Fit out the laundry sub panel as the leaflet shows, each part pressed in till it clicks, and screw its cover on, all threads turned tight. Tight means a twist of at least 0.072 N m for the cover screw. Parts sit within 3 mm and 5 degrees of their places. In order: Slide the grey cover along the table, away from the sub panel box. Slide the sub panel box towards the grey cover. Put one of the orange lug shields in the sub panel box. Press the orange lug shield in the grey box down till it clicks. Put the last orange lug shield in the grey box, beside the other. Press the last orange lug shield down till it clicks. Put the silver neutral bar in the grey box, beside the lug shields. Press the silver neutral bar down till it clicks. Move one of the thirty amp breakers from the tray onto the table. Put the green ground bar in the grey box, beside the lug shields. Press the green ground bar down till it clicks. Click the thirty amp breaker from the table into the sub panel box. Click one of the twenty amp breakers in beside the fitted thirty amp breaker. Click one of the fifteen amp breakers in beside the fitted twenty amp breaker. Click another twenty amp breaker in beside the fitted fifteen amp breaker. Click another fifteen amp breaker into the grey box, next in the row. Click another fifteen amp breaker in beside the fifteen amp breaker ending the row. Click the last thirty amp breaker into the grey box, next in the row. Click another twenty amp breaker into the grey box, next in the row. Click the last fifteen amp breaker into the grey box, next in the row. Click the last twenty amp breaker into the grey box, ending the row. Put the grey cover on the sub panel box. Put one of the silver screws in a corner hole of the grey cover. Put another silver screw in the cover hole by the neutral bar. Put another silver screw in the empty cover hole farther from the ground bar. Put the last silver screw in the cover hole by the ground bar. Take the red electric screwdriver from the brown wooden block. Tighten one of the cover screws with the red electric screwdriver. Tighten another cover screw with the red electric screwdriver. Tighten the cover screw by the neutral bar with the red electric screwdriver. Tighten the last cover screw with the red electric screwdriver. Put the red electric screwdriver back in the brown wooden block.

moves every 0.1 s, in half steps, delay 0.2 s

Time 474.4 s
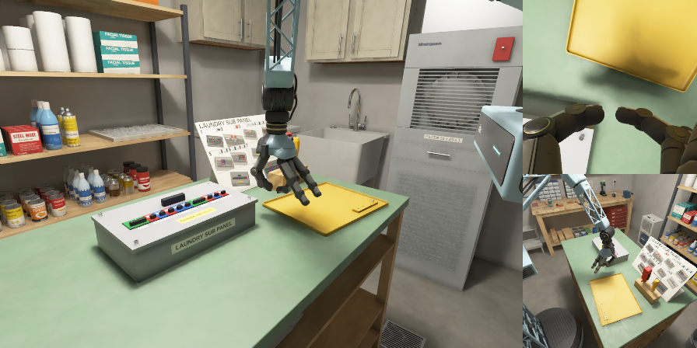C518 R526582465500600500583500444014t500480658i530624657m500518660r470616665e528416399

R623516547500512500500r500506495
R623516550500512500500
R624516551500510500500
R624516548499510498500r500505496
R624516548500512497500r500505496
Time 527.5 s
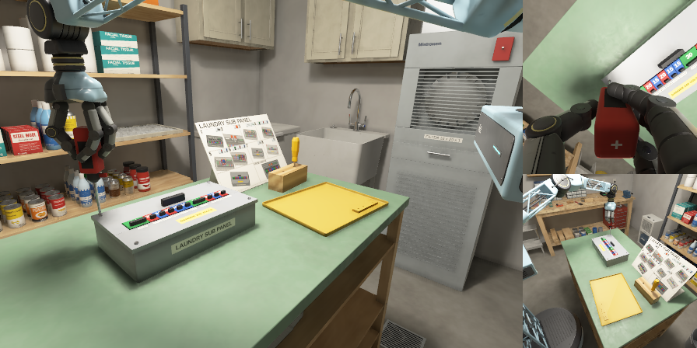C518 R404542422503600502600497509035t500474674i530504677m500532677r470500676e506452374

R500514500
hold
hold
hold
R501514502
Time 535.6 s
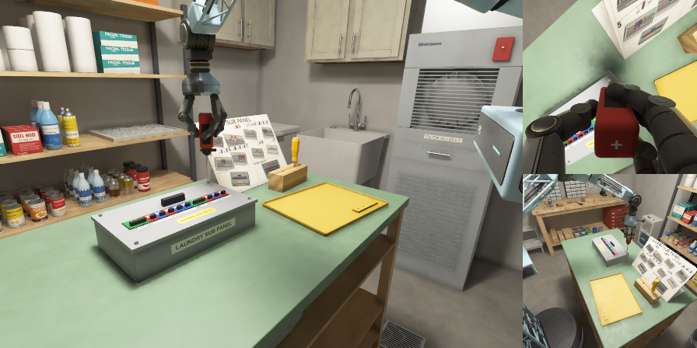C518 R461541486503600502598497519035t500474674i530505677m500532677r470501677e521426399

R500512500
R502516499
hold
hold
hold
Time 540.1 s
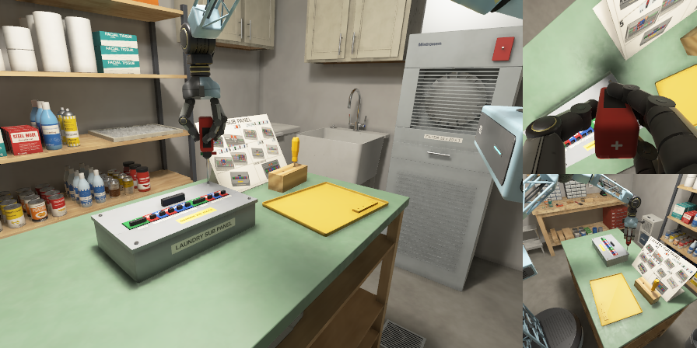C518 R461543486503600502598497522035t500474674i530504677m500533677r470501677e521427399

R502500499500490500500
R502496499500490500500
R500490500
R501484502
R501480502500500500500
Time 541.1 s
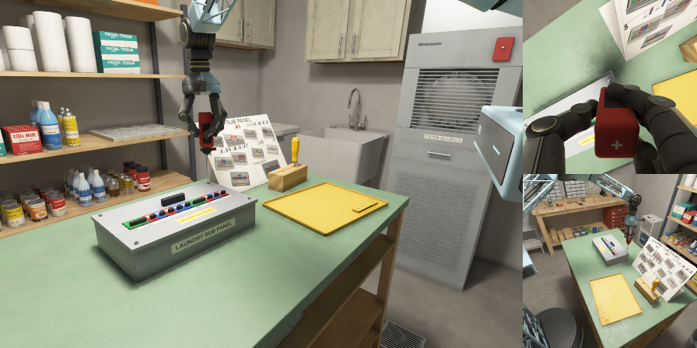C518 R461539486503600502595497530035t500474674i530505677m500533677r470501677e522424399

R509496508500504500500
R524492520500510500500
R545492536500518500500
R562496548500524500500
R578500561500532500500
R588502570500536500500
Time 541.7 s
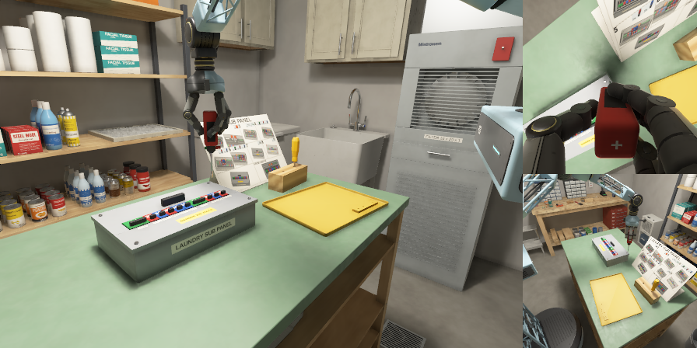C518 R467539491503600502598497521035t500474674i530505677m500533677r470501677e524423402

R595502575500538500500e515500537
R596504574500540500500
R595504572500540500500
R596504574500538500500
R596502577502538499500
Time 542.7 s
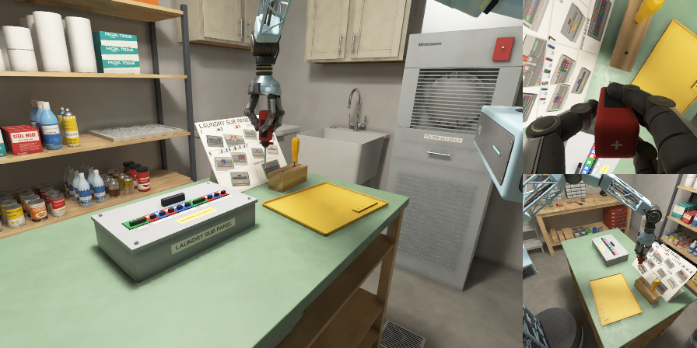C518 R513541527503600500590497456035t500474674i530505677m500533677r470501677e534425425

R542500533502518499500
R526498520502512499500e503512513
R513498510e498508504
hold
hold
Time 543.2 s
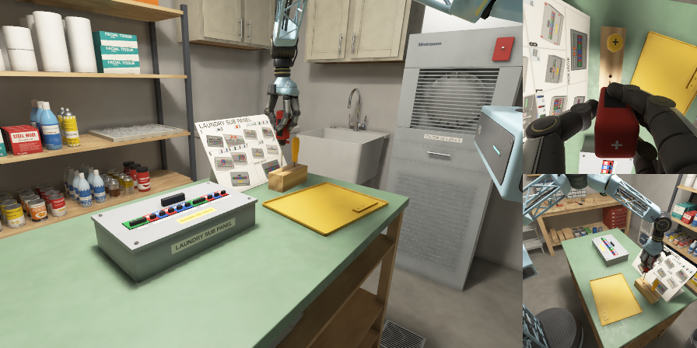C518 R526542537503600499580497440035t500474674i530505677m500533677r470501677e537428431

hold
R503506500
R505516503
R507532505
R504544505498500501500
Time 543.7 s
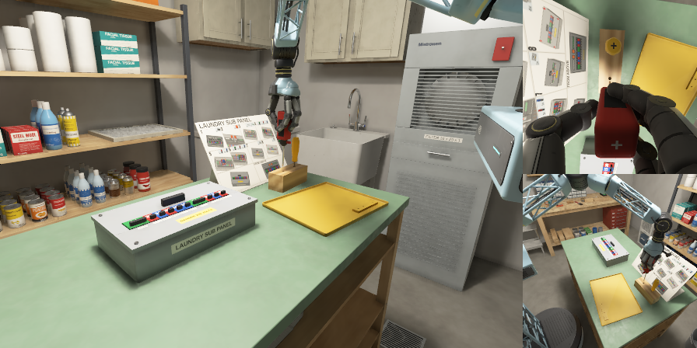C518 R527545538503600500580497440035t500474674i530505677m500533677r470501677e537429432

R501558502
R501564502
R500560500
R502548499
R500530500
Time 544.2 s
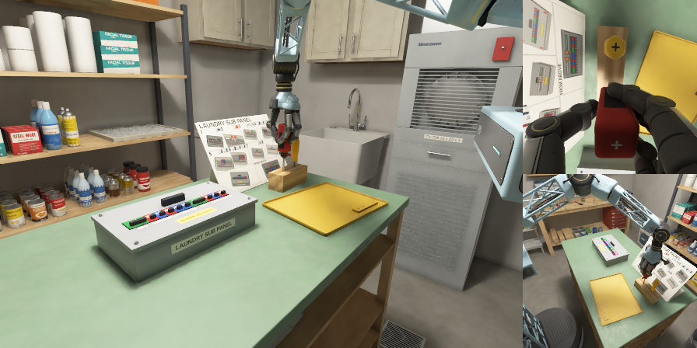C518 R527558538503600499580497440035t500474674i530505677m500533677r470501677e536436436

R502520499
hold
Rt500525490r500501500
hold
hold
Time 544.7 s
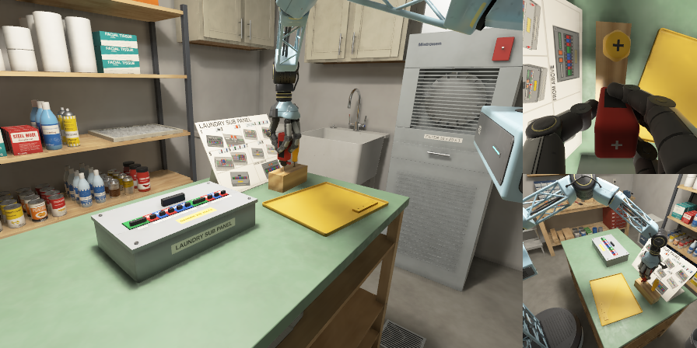C518 R527563538503600499580497440035t500474674i530505677m500532677r470501677e535439438

R500500500t500513496i500498499m500482495r500501500
Rt500501500i500499500m500499500r500500501
Rt500499500i500501500m500501500r500501500
Rr500502500
Rt500499500i500501500
Ri500502500m500500499r500503500
Rt500495500i500506500m500504500r500507501
Rt500488500i500516500m500509500r500517501
Rt500486501i500524500m500513500r500524501
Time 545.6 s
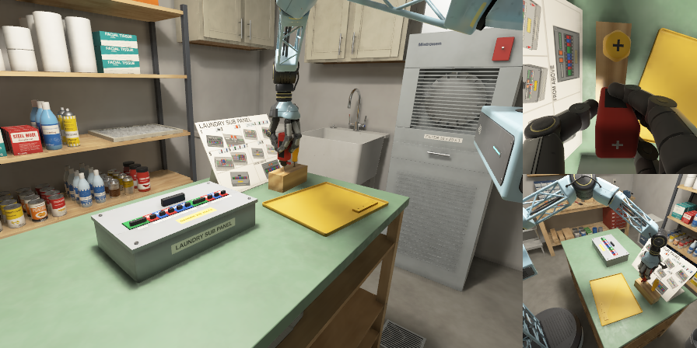C518 R527564538503600499580497440040t500472675i530506677m500536677r470502676e535439438

Rt500485501i500533500m500516500r500532500
Rt500490501i500535499m500514500r500537499
Rt500495500i500529498m500509500r500536498
R500492500t500499500i500521498m500502500r500528498
R500482500t500501500i500512499m500498500r500518499
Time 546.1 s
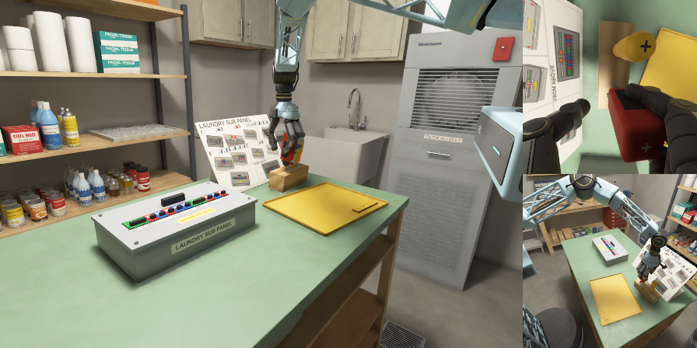C518 R527564538503600499580497440078t500456676i530540676m500557678r470536676e535439438

R499464498t500502501i500497502m500494501r500500502
R499446498t500503500i500487503m500492500r500486503
R500432500t500503500i500485503m500492500r500482503
R503422500t500503500i500489502m500494500e505468483
R503422500m500495501r500493501e506468482
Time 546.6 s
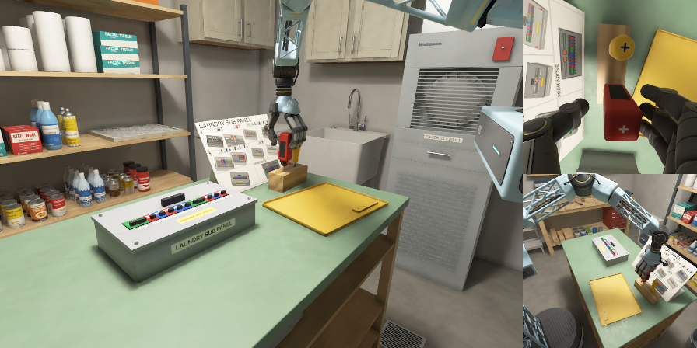C518 R527555538503600499580497440072t500457676i530547677m500553678r470549677e537433435

R499428498i500497500m500496500
R499442498m500496500
R500460500m500497500
R500476500m500497500
Rm500497500
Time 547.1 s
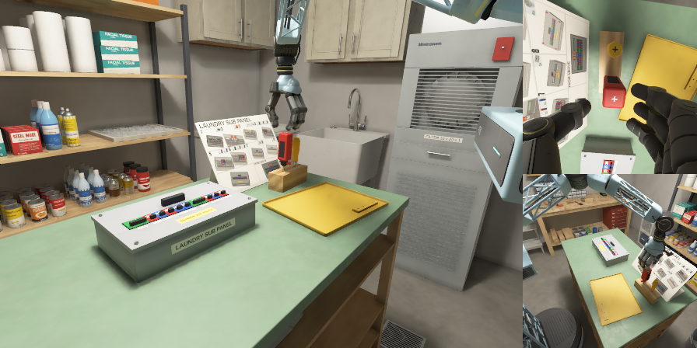C518 R527538538503600499580498440063t500459676i530539678m500546678r470539678e538426431

Rm500497500
Rm500497500
Rm500497500
Rm500496500
hold
hold
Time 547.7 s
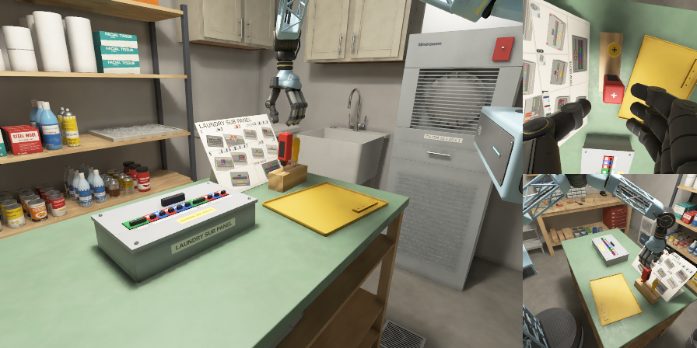C518 R527536538503600499580497440058t500459676i530539678m500541678r470539678e539426431

hold
hold
hold
hold
hold
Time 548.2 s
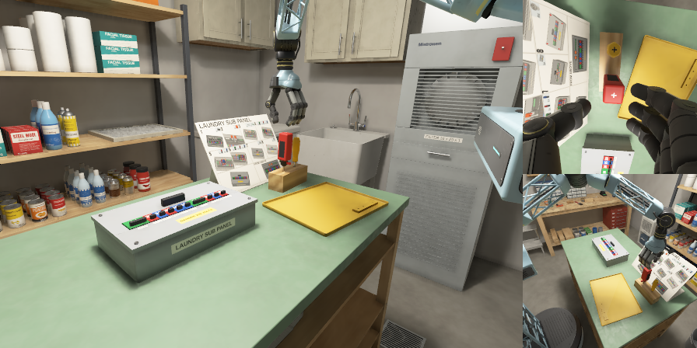C518 R527536538503600499580497440056t500459676i530539678m500539678r470539678e539426431

hold
hold
hold
hold
hold
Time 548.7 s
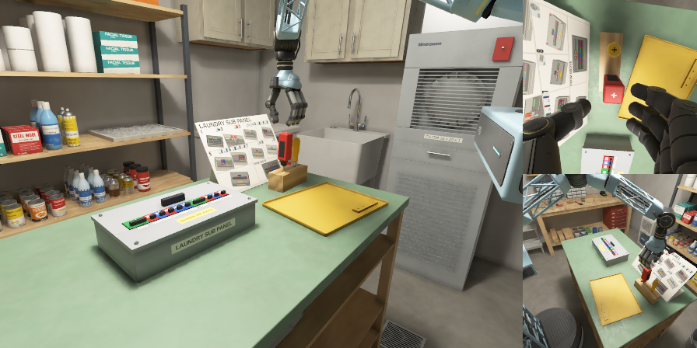C518 R527536538503600499580497440056t500459676i530539678m500539678r470539678e539426431

done
